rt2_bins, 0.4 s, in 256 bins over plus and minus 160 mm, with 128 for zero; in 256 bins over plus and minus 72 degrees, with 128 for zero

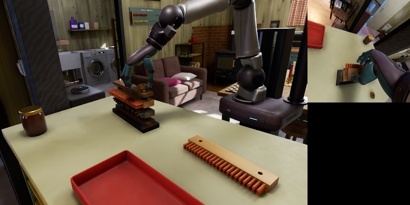R 586 -98 1116, 0 0 -100, 89 -45 0, 46, tips 17 16 125, 21 77 126, 4 77 125, -13 77 121, -28 79 109. Base. Camera 916 449 1294, -54 -77 -35, -81 59 -4

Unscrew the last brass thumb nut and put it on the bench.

0 123 130 128 128 128 128 134 127 129 128 128 128 128 128 128 128 128 128 128 128 128 128 128 128 128
